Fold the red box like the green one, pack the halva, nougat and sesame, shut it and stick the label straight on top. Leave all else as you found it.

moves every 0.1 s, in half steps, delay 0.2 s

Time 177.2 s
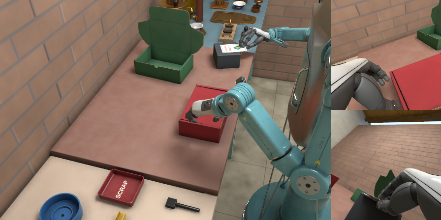C540 R581693594422549461447415499001t516537624i521551625m504554626e655661558 L521682455512591540597498476049t515485625i521421626m504421625e583676386

R496480500m501495498
R491460501t500507498i500494498
R488450500e520496495
R487450501m500498499e516498495
R487450501t500506498
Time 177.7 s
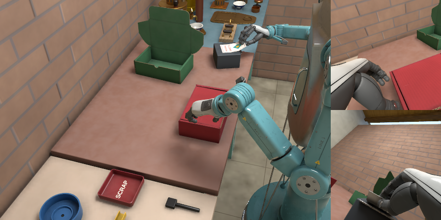C540 R579687594422549461447415499000t516539623i521551625m504552625e657660558 L521682455512591540597498476049t515485625i521421626m504421625e583676386

R488450500t500504499i499496499m500499500
R493448500
R497448499i499496498
R497448499
R497454499
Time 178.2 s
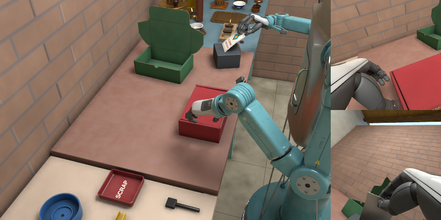C540 R577674594422550461447415499000t515539624i521550625m504552625e661658557 L521682455512591540597498476049t515485625i521421626m504421625e583677386

R500472500
hold
R500500500
hold
Lt500499500i500501500
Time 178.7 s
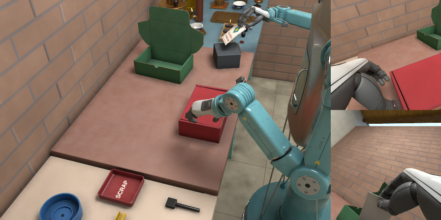C540 R577667594422549461447415499000t515539624i520550625m504552625e665656558 L521682455512591540597498476049t515485625i521421626m504421625e583677386

R489502474500502500500 L497500502500508504500t500495500i500505500m500505500
R474502434500506500500 L491498505499522510500i500505500
R462502404500510500500e529530433 L487496506499532514500t500495500i500506500m500505500
R459502394501510502500e526530428 L486496504499534514500t500495500i500506500m500505500
R458504397501510502500t500506498i500495498m500498499e521526431 L485496507498534515500t500496500i500506500m500505500
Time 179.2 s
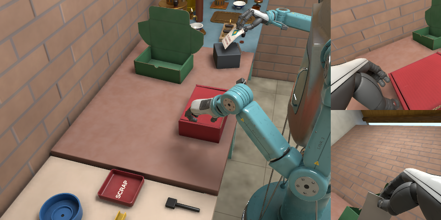C540 R574667588421549463447415500000t515539624i520550625m504552625e667658554 L520682456512591539595501469042t515482625i521425626m504424625e582676384

R458504397500510500500t500507498i500494498m500497499e517520436 L486496508498534515500t500495500i500506500m500505500
R460502396498510501500t500508498 L486496508499536514500t500495500i500507500m500505500
R460502396500510500500 L487496506499536514500t500495500i500507500m500505500
R460504396500510500500i499493497 L487496506500534516500t500495500i500507500m500505500
R458504397500510500500t500507498i499494498 L487498506500534516500t500494500i500507500m500505500
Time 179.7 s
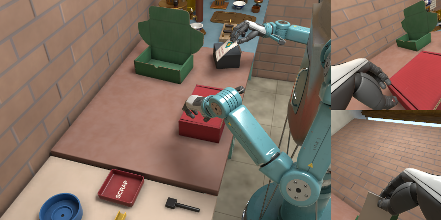C540 R562668559418549471447415506000t515539624i521550625m504552625e672664537 L516681457511593534578513439025t515475625i521435626m504433625e573672378

R458504397500510500500t501508497i499493497e495514454 L486498508499534514500t500494500i500507500m500505500
R458502397500510500500 L486496508498534515500t500494500i500507500m500505500
R458502397500510500500t501509497i500492497m500496498 L487496506498534515500t500494499i500507499m500505500
R458502397500510500500 L487496506499536514500t500494500m500505500
R457502395500508500500 L488496507499536514500t500495500m500505500
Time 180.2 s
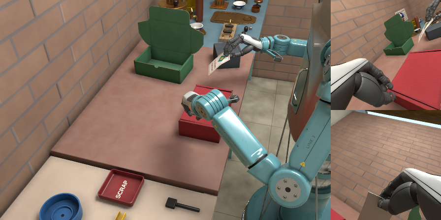C540 R550669532416549480448415511000t515539624i521550625m504552625e672667525 L512680459507595530553522418008t515466625i521446626m504440625e564668374

R457502395498508501500 L488496507499534514500t500495500m500505500
R460504396500510500500 L488498507498534515500t500496500
R460506396500510500500 L487498506498534515500t501490497i499506498m501503499
R460506396500510500500e446530442 L487498506499534514500t502480492i498513495m501506497
R460504396500508500500e436526453 L487496506499534514500t502479491i498514494m501506497
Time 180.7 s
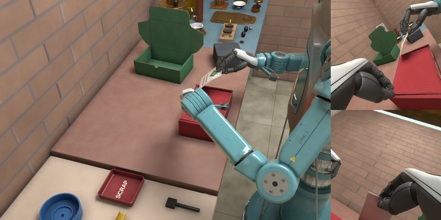C540 R539669506414549488450415516000t515539624i522550625m504551625e664671526 L509679460503596527522526406000t515460625i521449625m504447625e556663374

R469502423500506500500t500508497i499494497m500498499e446518477 L490498506498526513500t502489496i499509497m500502499
R486502462t500509497e471508492 L496498505500514507500t501498499i502503499m499499500
Lt501499499i502503499
Rt500506498i499495498 Li501502499
Lt501498499
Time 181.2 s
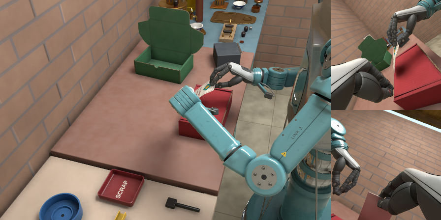C540 R532670488413549493451415519000t515539624i522550625m504552625e651677516 L507679462500597526499526403000t514457624i520449626m504449624e550660376

R498502501
R500510500497504499500 Lm501500500
R499516498494508501500e495500499
R499522498492508502500e490502506
R499522498493508504500e487502513 L500502504
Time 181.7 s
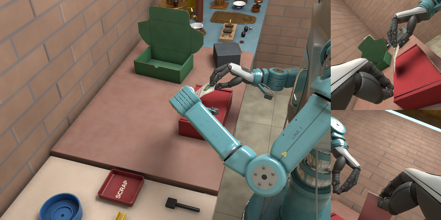C540 R532671488413549493451415520000t515539624i521550625m504552625e651677516 L507679462500597526499526403000t514458624i521449626m504449624e550660376

R505526497e489502521 L507504526
R510530496498502501500e494500520 L514506550
R512536497e499500517 L517508562
R511534495 L517508562
R511534495 L516510561i500503499
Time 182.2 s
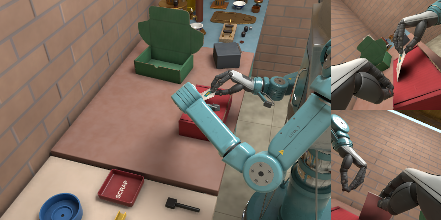C540 R533678487412547495454415526000t515539624i521550625m504552625e649677520 L509680468500597526499526403000t514458624i521449626m505449624e549661380

R513534494 L516510561
R514534496 L519508561
R511530495 L519510561t501497499
R508520498 L516512553500500500500
L515518544
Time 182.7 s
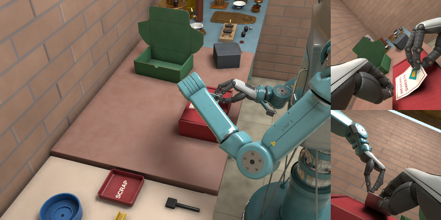C540 R536687486412547495454415526000t515539624i521550625m504552625e649677523 L513682484500597526499526403000t514459624i522449625m505449624e548663391

R500502500 L512530530
L508538516
L504536507
R500500500 L501530502
L500522500
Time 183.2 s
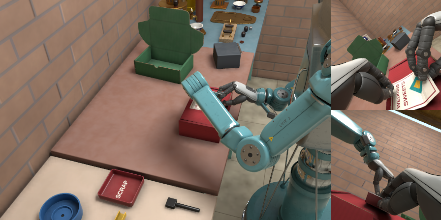C540 R537689485412547495454415526000t515539624i521550625m504552625e649677523 L516689493500597526499526403000t515458624i522449626m505449624e550665399

L499518498
Lt502487495i498510496m500504499
Lt503477488i498518491m500508496
Lt504473486i498521489m500510495
Rt501507498i499494498 Lt504476486
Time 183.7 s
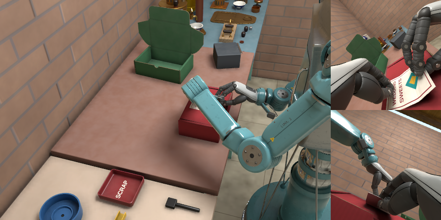C540 R537689485412547495454415526000t515539624i521550625m503552625e649677523 L516692493500596526499526404000t515455622i521448626m505449625e551666399

Rt501506498i499495498 L499512498t505476487m501508496
Rt500503499i500498499m500499500
Rt500500499i501500500m500501500
Rt500499500i500501500 Lt505476487i500521489
Rt500498500i500502500m500502500
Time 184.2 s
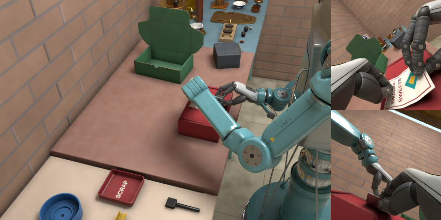C540 R537689485412547495454415526000t515539624i521550625m503552625e649677523 L516692493500596527499527404000t513453621i520449625m504451624e551666399

Rt500498500i500503500m500503500 Li499522489
Rt500497500i500504500m500504500 Lt505475487
Rt501492500i500510500m500508500
Rt501491500
Rt501492500
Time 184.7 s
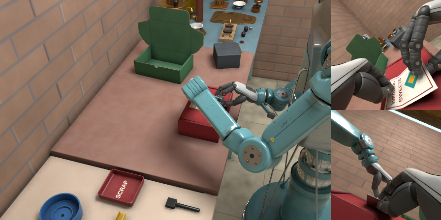C540 R537689485412547495454415526004t514535624i521553625m503555625e649677523 L516692493499596527499527404000t514453621i521449625m505450624e551666399

Rm501502500
R503500498
R507500496t502499501
R511500495
R515500493t503501500
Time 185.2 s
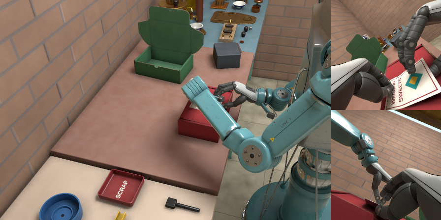C540 R537689485412547496454415526021t514526624i521562625m504562625e649677523 L516692493500596527499527404000t514452622i522449625m505450624e551666399

R516500492
R518498491t502501500
R523498491t502501500
R526498489t502501500
R523498491t501502500
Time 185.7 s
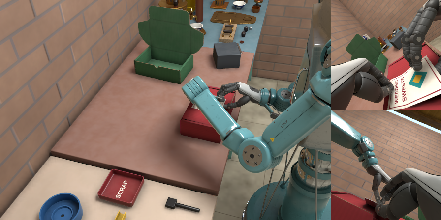C540 R539688484412547496454415526020t515527624i521562625m504562625e651676523 L517692493500596527499527404000t514452621i522449625m505450624e551666399

R510500496t499503500
hold
Rt499502500
hold
hold
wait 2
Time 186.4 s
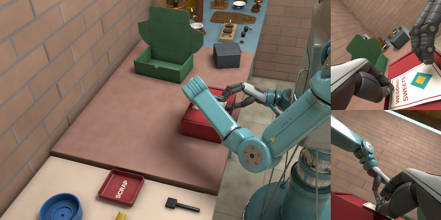C540 R544688483412547495454415526016t515531625i521562625m504562625e654675523 L516692493500596527499527404000t514452621i522449625m505450624e551666399

R497502499
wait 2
R497496502500500496500
R487480513497500483500
R477466524492498472500
R464470534490498469500
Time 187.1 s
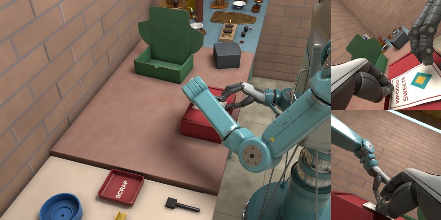C540 R543688483413549495452417526016t515531625i521562625m504562625e654675523 L516692493500596527499527404000t514452621i522449625m505450624e551666399

R453484538490498469500e469508500
R447506537491496466500
R451524530493494465500
R468538517493496474500
R488544507 L499510498
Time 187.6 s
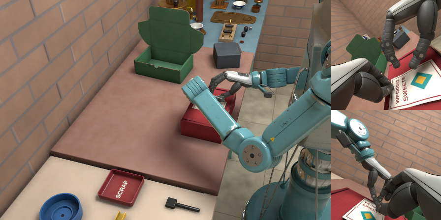C540 R533685491430571488430436531016t515531625i521562625m504562625e650676521 L516692493500596527499527404000t514452621i522449625m505450624e551666399

R498534501
R500520500
R498514501t498495501
Rt498493502 L501508497
R498492501t497491502 L501490497
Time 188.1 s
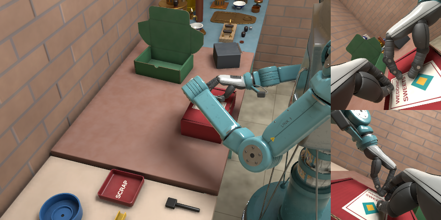C540 R531691493436576486425442532010t517537623i521562625m504562625e645677524 L516692493500596527499527404000t514452621i522449625m505450624e551666399

R498466501t497489502 L501466497
R505460497t497490502 L509458495
R516472492t500499500 L522472489
R529496487t501503500 L536496485
R537514484e535494493 L542514484
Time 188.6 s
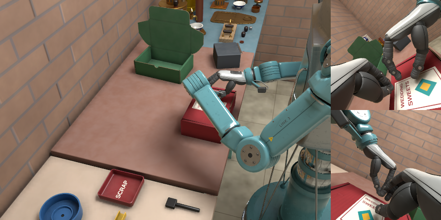C540 R531686492437576486424443532020t514527625i521562625m504562625e644677525 L518686492500597526499526403000t514452621i522450625m505450624e550665398

R528530488 L532530487
R511538495 L515538493
R501532502 L502532499t504481491i497518492m500506497
R501520502 L500520500t503489495i499512495m499503498
R500514500 L500512500t501496498i499506498m499500500
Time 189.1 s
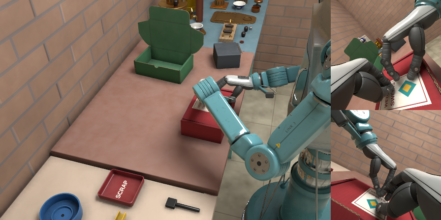C540 R537691490436576486425442532013t516534624i521562625m504562625e651676523 L524692489500597526499526403000t514452621i522450625m505450624e555668393

Rt498493501 Lt502490495i497510496m500502499
Rt497491502 Lt504480489i496516492m501506497
Rt497489502 Lt504476487i496520489m501507496
Rt497488503
R498502501t496486503 L499502498t507477488i499521489m502508496
